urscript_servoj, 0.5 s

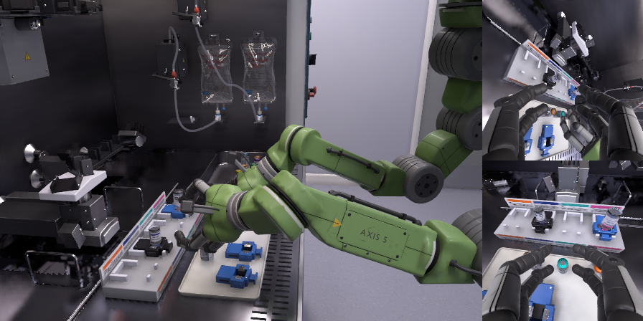R joints -21 -12 45 85 14 -81 124, 618 -35 982, 75 13 -65, 17 -99 0, 30, tips 18 -23 147, 18 23 147, -18 23 147, -18 -23 146. L joints 11 -27 73 66 70 -79 126, 622 128 1061, 72 -55 -42, 2 -59 81, 47, tips 18 31 146, 18 -32 147, -18 -31 147, -18 32 147. Torso joints 737. Base. Camera 421 731 1401, 16 -93 -34, -99 -16 -3
servoj([-0.3579, -0.2168, 0.7837, 1.4849, 0.2524, -1.4192, 2.1581]) # right
rq_move(195) # right
set_thumb([0.018, -0.023, 0.147]) # right
set_index([0.018, 0.023, 0.147]) # right
set_middle([-0.018, 0.023, 0.147]) # right
set_ring([-0.018, -0.023, 0.146]) # right
servoj([0.1902, -0.4695, 1.2814, 1.1549, 1.2213, -1.3753, 2.2063]) # left
rq_move(160) # left
set_thumb([0.018, 0.031, 0.146]) # left
set_index([0.018, -0.032, 0.147]) # left
set_middle([-0.018, -0.031, 0.147]) # left
set_ring([-0.018, 0.032, 0.147]) # left
set_torso([0.737])
set_base([0.000, 0.000, 0.0000])

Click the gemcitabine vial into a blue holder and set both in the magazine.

servoj([-0.3569, -0.1694, 0.7370, 1.4218, 0.2146, -1.3452, 2.1508]) # right
set_ring([-0.018, -0.023, 0.147]) # right
servoj([0.1905, -0.4704, 1.2816, 1.1556, 1.2220, -1.3756, 2.2060]) # left
set_index([0.018, -0.031, 0.147]) # left
set_base([0.000, 0.000, -0.0001])
